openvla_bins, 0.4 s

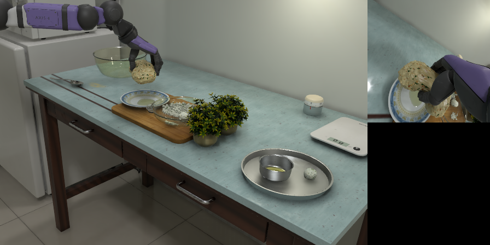R -133 -175 1313, -3 91 42, 90 -16 40, 45, tips 17 13 122, 21 77 123, 4 70 123, -13 80 120, -29 71 108. Base. Camera 1272, 3 -91 -42

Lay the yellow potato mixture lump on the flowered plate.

130 171 136 127 130 130 83 128 128 128 128 128 128 128 128 128 128 128 128 128 128 128 128 128 128
